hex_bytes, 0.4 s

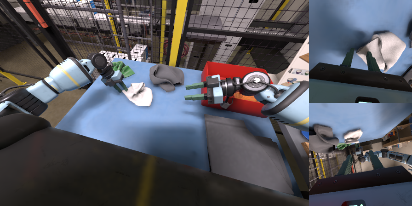R 146 337 297, -87 44 22, -24 0 -97, 50. L -197 475 440, 35 93 -3, 93 -36 -10, 38. Base. Head 14 54. Camera 500, 0 81 58, 100 0 0

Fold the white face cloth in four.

8008008008008008008AB802809822800800800C9D800800800800800
